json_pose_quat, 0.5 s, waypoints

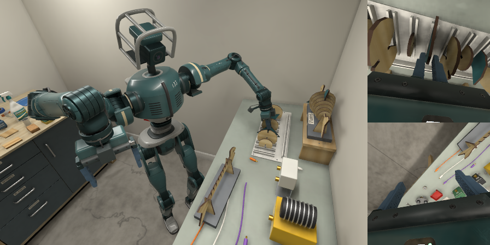R 474 -339 433, 0 0 -100, 12 99 0, 110. L 356 526 73, 22 13 -97, -49 87 0, 15. Base. Camera 879 -341 811, -71 40 -58, 55 82 -12
{"right": {"position": [0.474, -0.339, 0.433], "rotation": [0.001, 0.062, 0.998, 0.000], "gripper": 0.110}, "left": {"position": [0.356, 0.526, 0.073], "rotation": [0.126, -0.251, 0.959, 0.034], "gripper": 0.015}, "base": [0.000, 0.000, 0.000]}

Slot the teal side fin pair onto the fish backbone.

{"left": {"rotation": [0.126, -0.252, 0.959, 0.034], "gripper": 0.000}}
